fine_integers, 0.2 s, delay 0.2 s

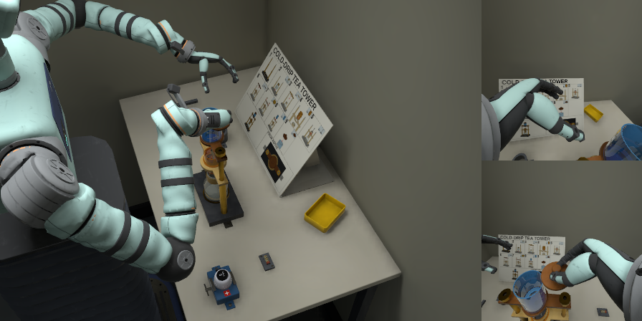R 423 10 1152, 20 66 -72, 95 -30 -1, 5, tips 13 27 105, 13 52 105, 5 38 53. L 483 172 1119, 14 -75 -65, -98 -18 0, 77, tips 13 5 104, 18 -84 105, 3 -84 105. Base. Camera 171 -863 2012, 22 63 -75, 94 -35 -1
42331,1027,115215,-20697,-15140,-8248,523,1304,2690,10482,1289,5176,10519,536,3770,5293,48332,17219,111864,18802,-15647,8696,7673,1313,545,10411,1828,-8414,10529,344,-8360,10507,0,0,0

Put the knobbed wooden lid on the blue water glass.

41744,6783,115119,-20677,-15125,-8277,0,1375,3479,10227,1380,4330,10247,533,3778,5293,48318,17296,111870,18801,-15653,8701,7691,1313,618,10444,1822,-8408,10532,347,-8339,10508,2,-4,0
